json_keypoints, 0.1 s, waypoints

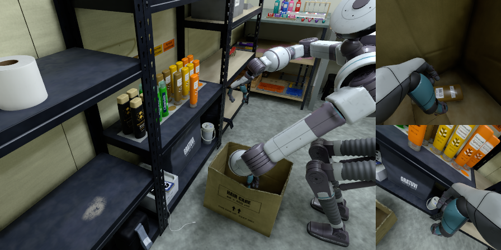R 716 -224 579, -15 0 -99, 99 -1 -15, 51, tips 21 23 153, 29 94 154, 6 94 154. L 478 51 113, -28 27 -92, 23 95 21, 73, tips 22 -12 153, 29 -105 155, 6 -105 155. Base. Camera 350 1212 1339, 38 -74 -55, -89 -46 0
{"right": {"points": [734.0, -224.4, 697.2, 681.3, -223.4, 583.8, 751.1, -224.3, 573.3], "thumb": [20.8, 22.6, 153.4], "index": [29.5, 93.6, 154.2], "middle": [6.2, 93.6, 154.2]}, "left": {"points": [512.0, 18.3, 223.5, 488.8, 94.8, 122.6, 467.1, 6.4, 103.5], "thumb": [21.6, -11.5, 153.5], "index": [29.4, -104.9, 154.9], "middle": [5.8, -105.0, 154.7]}, "base": [0.0, 0.0, 0.000]}

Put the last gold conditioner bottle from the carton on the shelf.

{"right": {"points": [733.9, -223.1, 697.6, 681.3, -223.6, 584.0, 751.7, -224.6, 573.7], "thumb": [21.0, 21.7, 152.5], "index": [30.4, 93.6, 154.2]}, "left": {"points": [512.2, 18.1, 214.1, 491.9, 91.8, 110.6, 462.0, 4.7, 96.3], "thumb": [21.7, -11.5, 152.6], "index": [29.5, -104.7, 154.9], "middle": [5.7, -105.5, 154.6]}, "base": [0.0, 0.2, 0.001]}
